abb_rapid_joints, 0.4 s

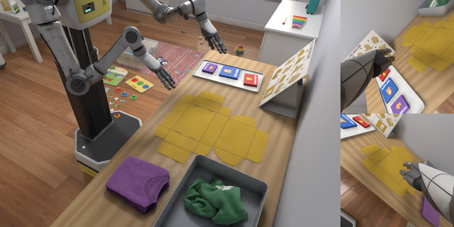R joints 14 7 -39 125 -3 -108 35, 480 -69 969, -14 -3 -99, 98 13 -15, 40, tips 30 105 101, 29 155 104, 5 166 110, -19 154 109. L joints 19 38 -17 119 33 -88 23, 596 305 999, -7 4 -100, -97 23 8, 40, tips 30 -105 101, 28 -155 104, 5 -166 110, -19 -153 109. Torso joints 857. Base. Camera 1020 -849 1633, -36 64 -68, 87 49 0
T_ROB_R: MoveAbsJ [14.5,7.0,-39.1,125.4,-3.1,-108.4,35.3], vmax, fine, tool0;
T_ROB_R: g_MoveTo 39.7;
T_ROB_R: Set_thumb [30.4,104.5,101.3];
T_ROB_R: Set_index [28.6,154.9,104.3];
T_ROB_R: Set_middle [4.9,165.9,110.2];
T_ROB_R: Set_ring [-18.5,153.6,109.1];
T_ROB_L: MoveAbsJ [18.6,38.5,-16.9,118.6,33.5,-87.5,23.0], vmax, fine, tool0;
T_ROB_L: g_MoveTo 39.7;
T_ROB_L: Set_thumb [30.4,-104.5,101.3];
T_ROB_L: Set_index [28.5,-155.1,104.4];
T_ROB_L: Set_middle [4.8,-165.7,110.3];
T_ROB_L: Set_ring [-18.8,-153.4,109.4];
Set_torso [856.9];
Set_base [0.0,0.0,0.0];

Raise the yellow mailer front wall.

T_ROB_R: MoveAbsJ [15.3,14.0,-39.6,118.3,6.9,-99.0,36.2], vmax, fine, tool0;
T_ROB_R: g_MoveTo 40.2;
T_ROB_R: Set_thumb [30.1,104.6,101.4];
T_ROB_R: Set_index [28.6,155.0,104.2];
T_ROB_R: Set_ring [-18.8,156.4,105.1];
T_ROB_L: MoveAbsJ [31.9,31.3,-27.7,102.0,37.1,-83.5,13.8], vmax, fine, tool0;
T_ROB_L: g_MoveTo 39.9;
T_ROB_L: Set_thumb [30.1,-104.6,101.4];
T_ROB_L: Set_index [28.4,-155.2,104.3];
T_ROB_L: Set_middle [4.9,-165.8,110.2];
T_ROB_L: Set_ring [-18.8,-156.4,105.1];
Set_base [-0.1,0.3,0.0];
